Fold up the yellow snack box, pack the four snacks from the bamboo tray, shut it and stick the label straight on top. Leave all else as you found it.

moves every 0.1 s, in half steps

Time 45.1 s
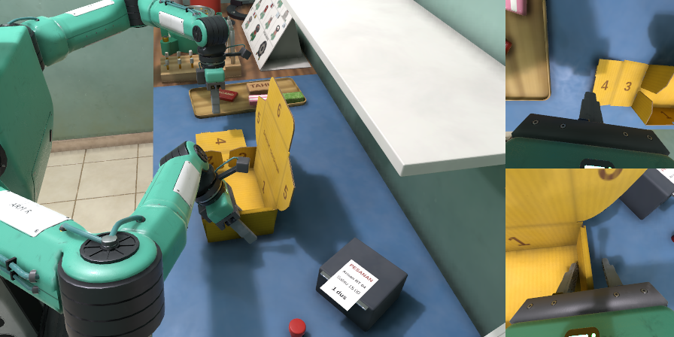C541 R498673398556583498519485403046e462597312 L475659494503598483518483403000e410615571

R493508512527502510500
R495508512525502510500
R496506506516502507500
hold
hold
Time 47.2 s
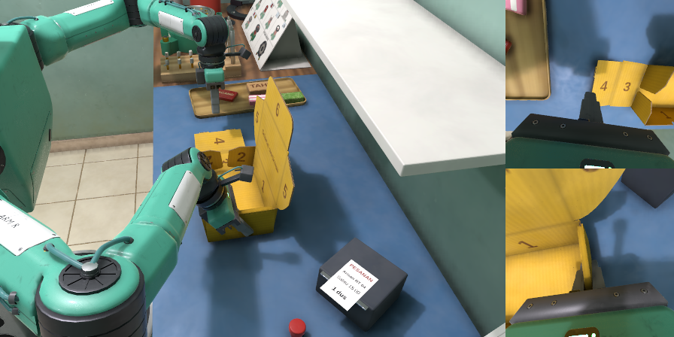C541 R497673400552585510518500402009e458600306 L474659494504598483518483403000e410615571

R506520496495500488500
R506520494489500485500
R509520489479500481500
R511522487471500478500
R509526489477500480500
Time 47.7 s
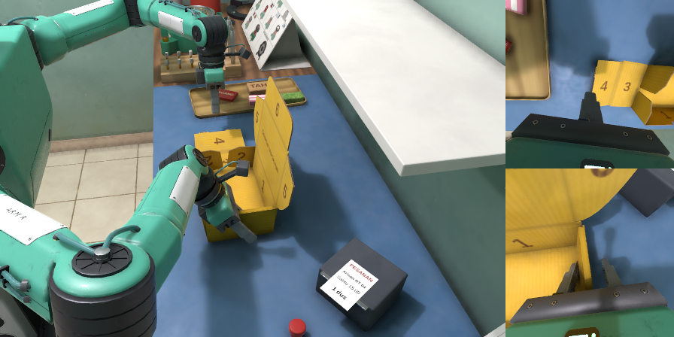C541 R498673398558581500519486403046e461598311 L474659494504598483518483403000e410615571

R509530493487500483500
hold
R504530496
R502520494496504494500
R500510494494506500500
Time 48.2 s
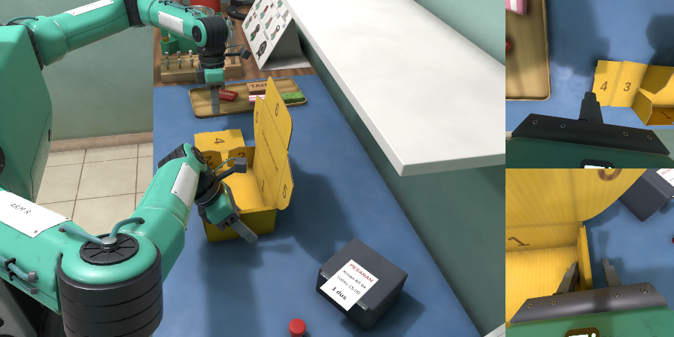C541 R499673398559581497520482404046e462597313 L475659494503598483518483403000e410615571

R500506494
hold
hold
hold
R504518498501500492500
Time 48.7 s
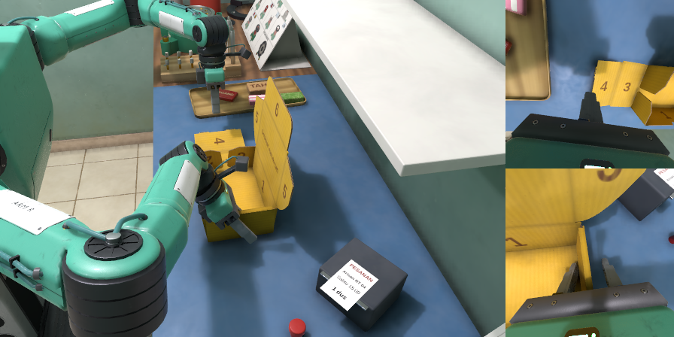C541 R498673397558581494518480404046e462597313 L475659494503598483518483403000e410615571

R506528500501498486500
R506536500501498484500
R506542500501498484500
hold
R504544496
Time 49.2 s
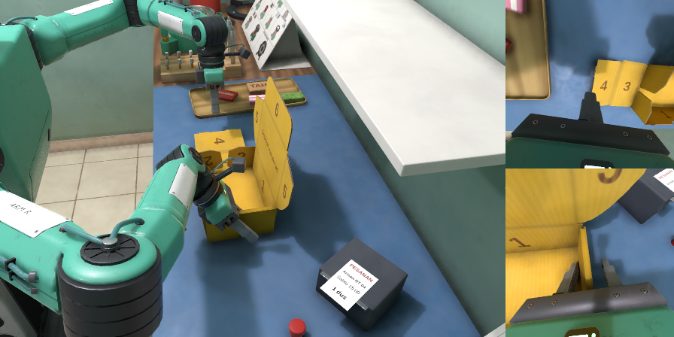C541 R499673398562579497520481404046e462598313 L474659494504598483518483403000e410615571

R502500498500500500500
R504500498
R508498499499502488500
hold
hold
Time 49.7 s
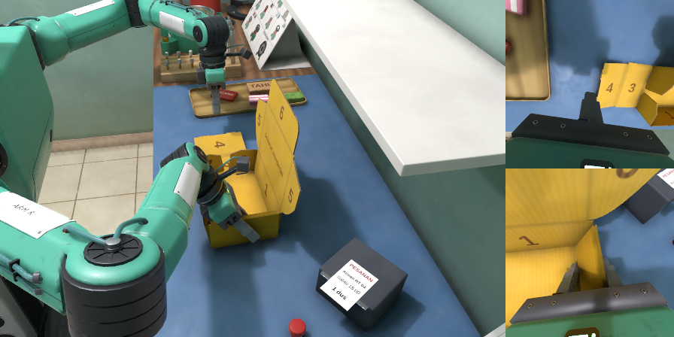C541 R500673398560580497520481404046e462598313 L475659494503598483518483403000e410615571

R492498499508504501493
R486496499518506507490
R486496503523506512490
R489498507525502512490
R493498508516500507500
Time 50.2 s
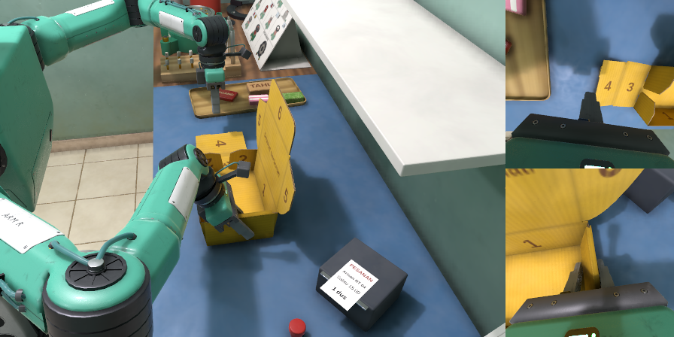C541 R497672398555583505518494402029e458600307 L475659494503598483518483403000e410615571

hold
hold
R498500502500500500490
R498500500500500500490
R498500498500500500490
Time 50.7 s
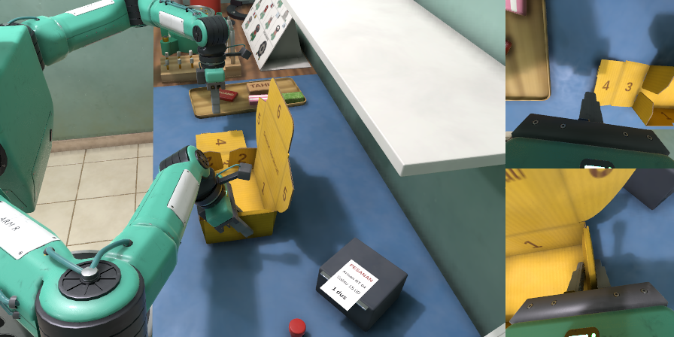C541 R497672399553584510518500402021e457600306 L475659494503598483518483403000e410615571

R498500498500500500490
R498500500498500500492
R498500500498500500493
R500500500498500500495
R498500500500500500495
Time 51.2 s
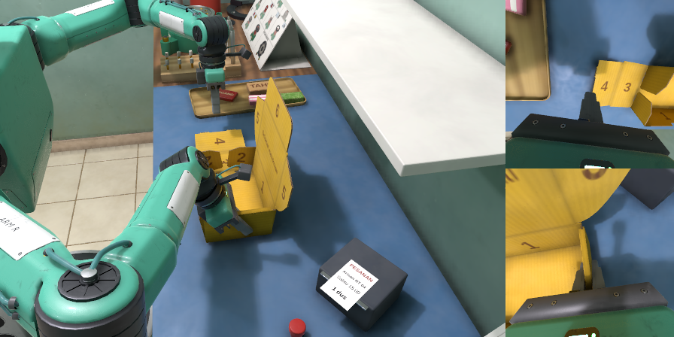C541 R497672399553584509518500402009e457600306 L475659494503598483518483403000e410615571

hold
R498500500
hold
hold
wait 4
R500504500498500502507
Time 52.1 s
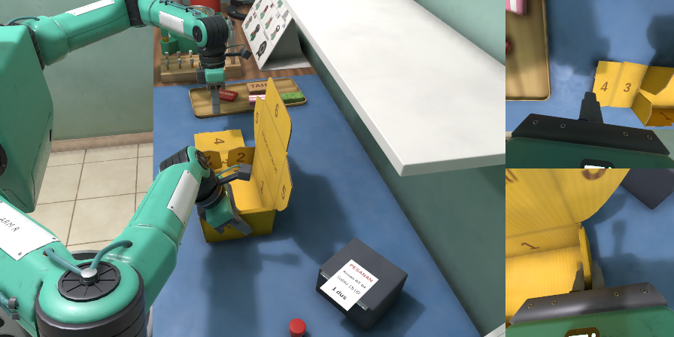C541 R497672399553584510518500402008e457600306 L475659494503598483518483403000e410615571

R502506502
R502514502
R502520502500498498500
R504522500500498496500
R504524500500498494500
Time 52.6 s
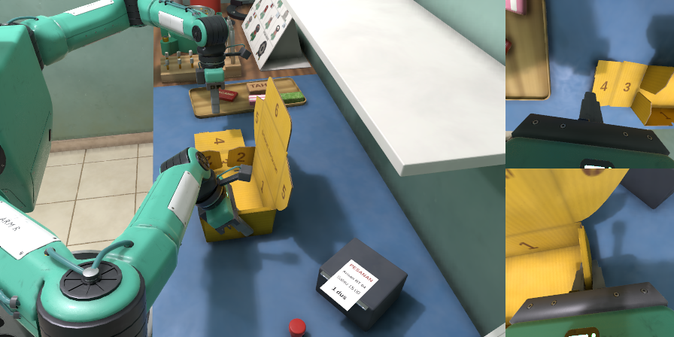C541 R497673399553584509518500402009e458601306 L474659494503598483518483403000e410615571

hold
R504524500500498494500
hold
hold
hold
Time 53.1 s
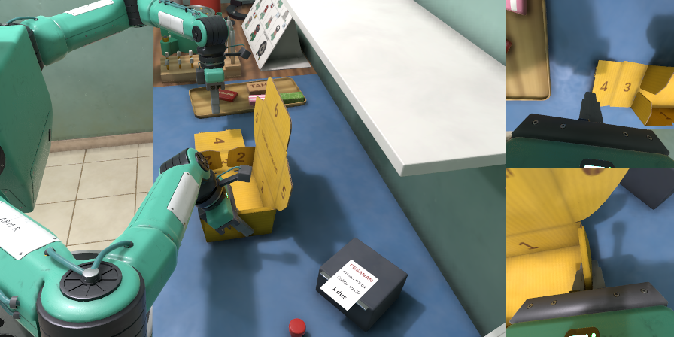C541 R498673399554584509518500402009e458601306 L474659494503598483518483403000e410615571

hold
hold
R504524498493498491508
R506524494487498489500
R507524492481500487500
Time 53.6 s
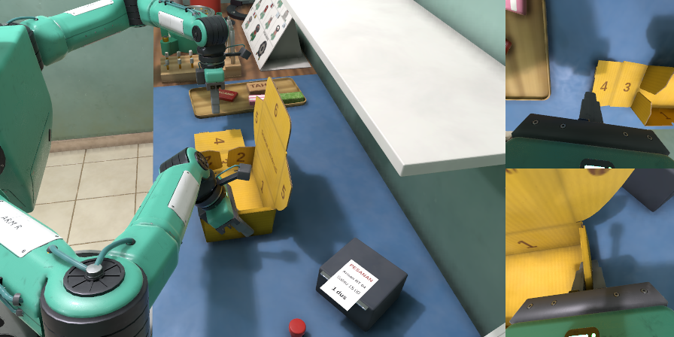C541 R498673399555583507520496402011e459601307 L474659494504598483518483403000e410615571

R509526493479502485508
R509526493483504485500e525506538
R509528493487506485508e522508530
Re520512527
R508528495493508487508
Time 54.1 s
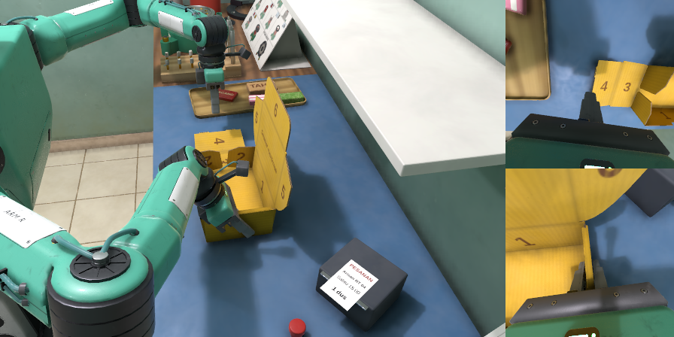C541 R498674399556582504522490403014e460599309 L474659494504598483518483403000e410615571

R506528494493508487500
hold
hold
hold
R506528494
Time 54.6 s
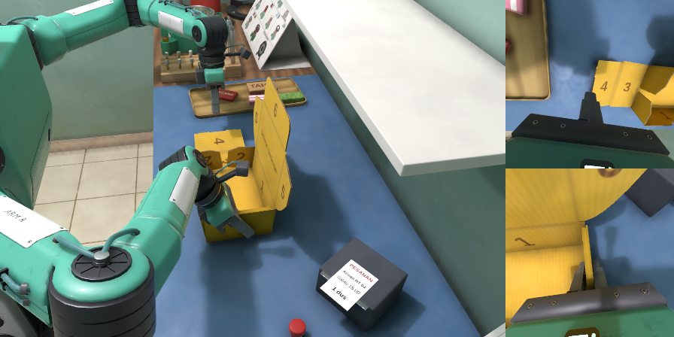C541 R498674399557582504521490403014e460599310 L474659494503598483518483403000e410615571

hold
hold
hold
hold
hold
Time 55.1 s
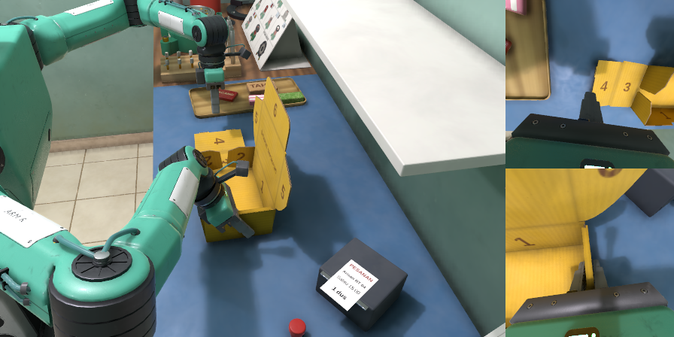C541 R498674399557582504521489403014e460599310 L474659494504598483518483403000e410615571

hold
hold
hold
hold
hold
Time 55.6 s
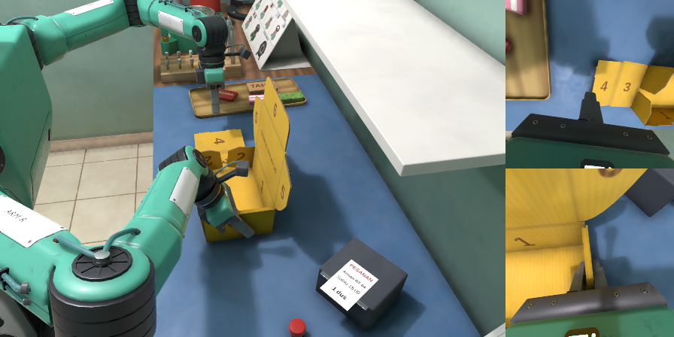C541 R498674399557582503521489403014e460599310 L474659494504598483518483403000e410615571

hold
hold
hold
hold
hold
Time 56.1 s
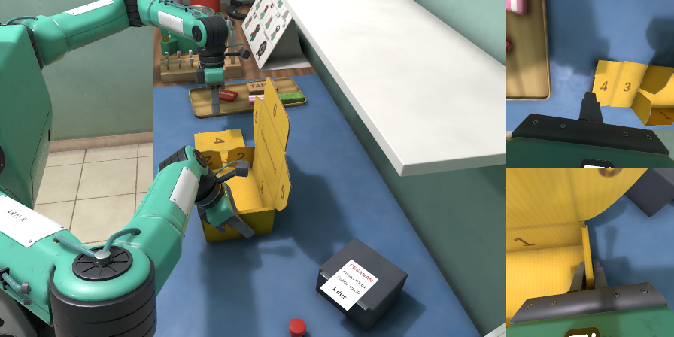C541 R498674399557582503521489403015e460599310 L474659494504598483518483403000e410615571

hold
hold
hold
hold
R506526494495506488510
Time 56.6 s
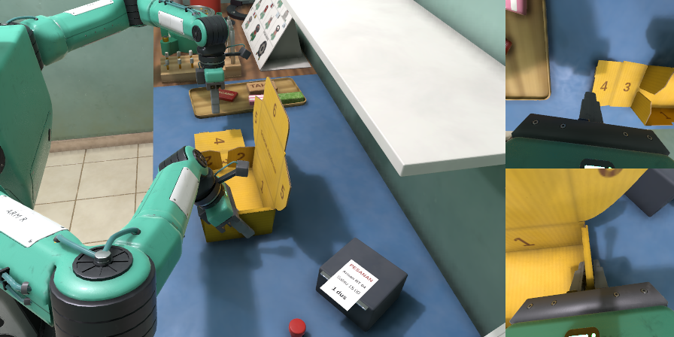C541 R498674399557582503521489403015e460599310 L474659494504598483518483403000e410615571

hold
hold
R506528496
hold
R506528496497504488491
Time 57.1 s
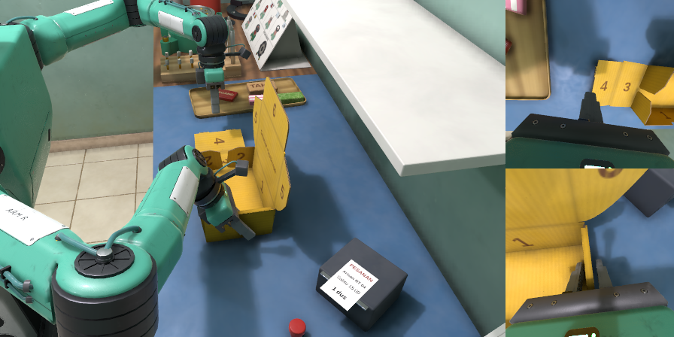C541 R498674399557582502520488403024e461599310 L474659494504598483518483403000e410615571

hold
hold
hold
hold
hold
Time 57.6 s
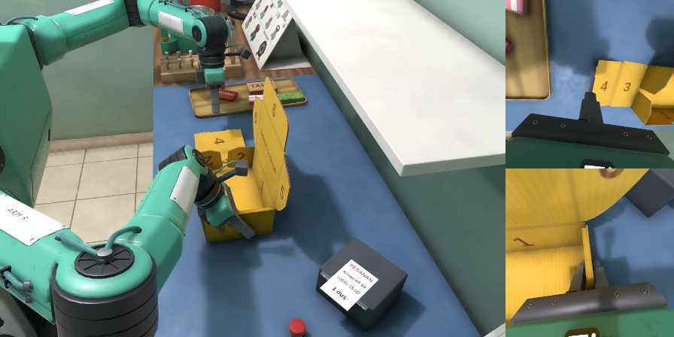C541 R498674399557582502521488403016e461599310 L474659494504598483518483403000e410615571

hold
hold
hold
hold
hold
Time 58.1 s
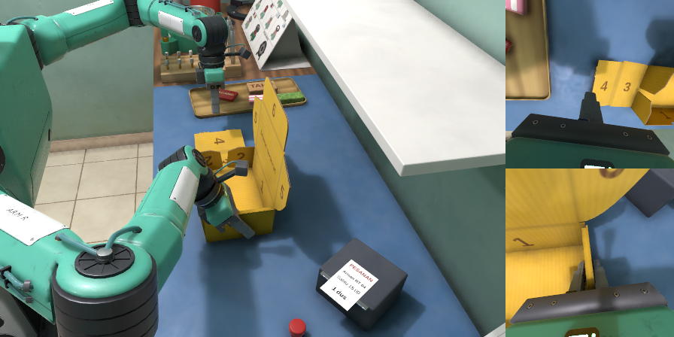C541 R498674399557582502521488403016e461599310 L474659494504598483518483403000e410615571

hold
hold
hold
hold
R509528493491504485514
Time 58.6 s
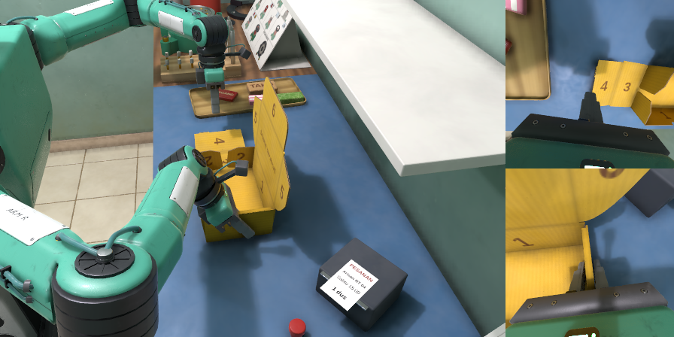C541 R498674399558582502521488403017e461599310 L474659494504598483518483403000e410615571

R509526491487504483530
R511526489485504483500
R511526489485506481500
hold
R509526491493506485500
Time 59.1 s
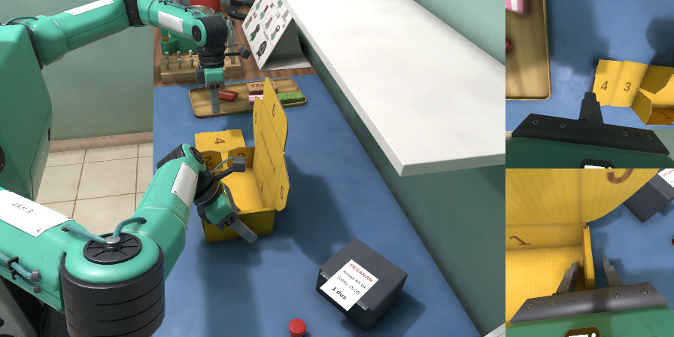C541 R498673398560580496521480404046e462598313 L474659495504598483518482403000e410615571

R505516490496506494500
R503506490498506500500
R503504492
R504502494500504494500
R502504496500502494500
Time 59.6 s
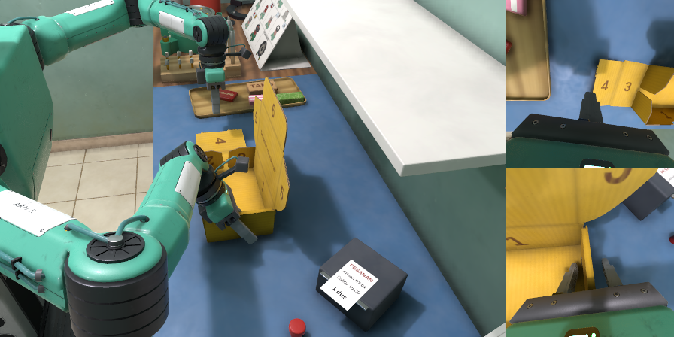C541 R498673397558581494519479404046e462598313 L475659494503598483518483403000e410615571

hold
hold
hold
R500506498 L506536498
L512570499
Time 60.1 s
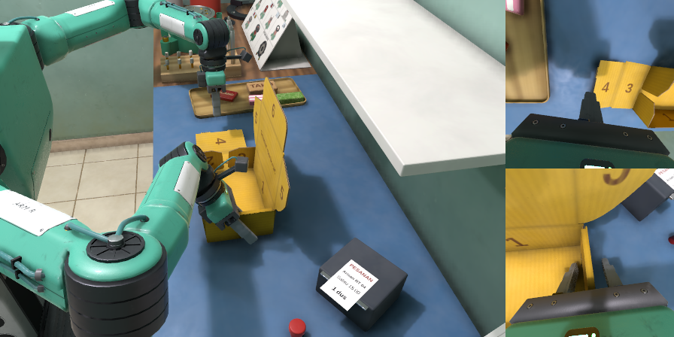C541 R499673397559581493518479404046e463598314 L475661494503598483518483403000e410616571

L516588499
L516580497
L511550487
L508512478498500500500
L506474474486500497500
